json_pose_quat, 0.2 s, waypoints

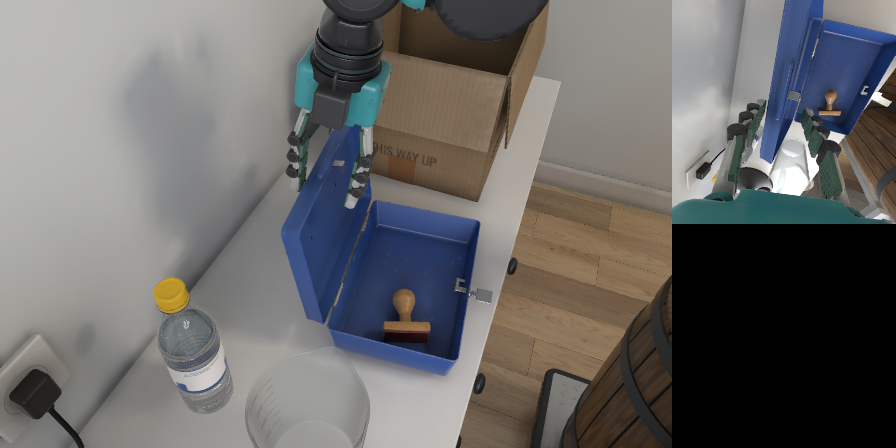R -28 654 1016, -2 15 -99, 12 -98 -15, 54. Camera -450 448 1436, 63 29 -72, 41 -91 -1
{"arm": {"position": [-0.028, 0.654, 1.016], "rotation": [0.074, -0.995, -0.061, 0.005], "gripper": 0.054}}

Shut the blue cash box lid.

{"arm": {"position": [-0.023, 0.614, 1.020], "rotation": [0.103, -0.993, -0.061, 0.006]}}
